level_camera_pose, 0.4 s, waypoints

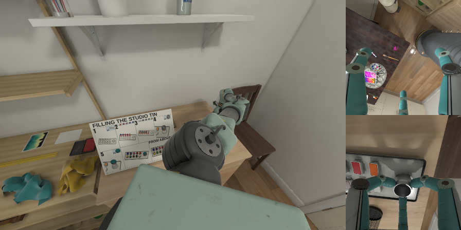R 340 648 641, -2 100 -3, 97 1 -25, 35, tips 0 -26 132, 21 13 132, -22 12 132. L -467 218 -361, 0 100 0, 27 0 96, 142, tips 0 82 147, 71 -41 147, -71 -41 147. Base. Head -74 42. Camera 684, 0 67 74, 100 0 0
R585662410498600497597501475035t500500500i500500500m500500500 L383554160500600500527500596142t500500500i500500500m500500500 B500500500 E500500

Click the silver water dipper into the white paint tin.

R585662410498600497597501475029t500502499i498499498m504498499 L383555160500600500527500596142
